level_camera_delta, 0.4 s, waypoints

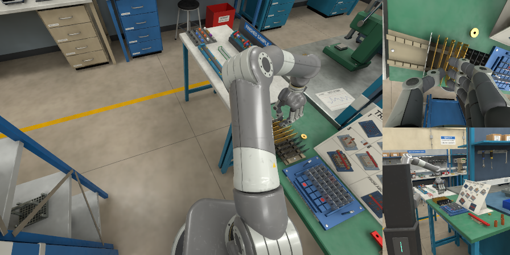R 460 695 551, 8 99 -14, 56 -16 -81, 4, tips 0 -15 176, 30 13 178, 0 13 178, -30 12 178. Base. Camera 815, 0 81 58, 100 0 0

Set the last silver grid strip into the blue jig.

R484532554501527500501t500500500i500500500m500499500r500500500 B500500500
